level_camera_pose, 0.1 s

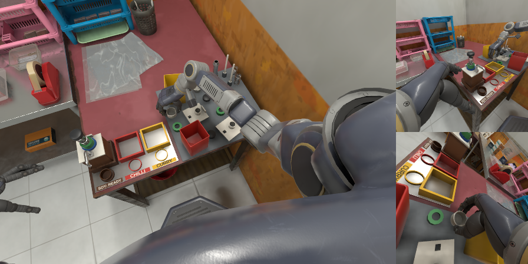R -114 706 439, 0 100 0, -99 0 -13, 37, tips 15 19 124, 24 71 125, 7 71 125, -10 40 61, -21 40 55. L -463 572 95, 55 79 26, 8 26 -96, 96, tips 15 12 123, 21 -106 124, 4 -106 125, -13 -107 122, -28 -104 102. Base. Head -22 64. Camera 763, 0 90 44, 100 0 0
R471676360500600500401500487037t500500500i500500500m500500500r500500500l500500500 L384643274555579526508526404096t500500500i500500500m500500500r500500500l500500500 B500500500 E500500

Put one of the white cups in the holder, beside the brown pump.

R468669355500600500401500485022t501511498i499494499m499495498r500500497l500501498
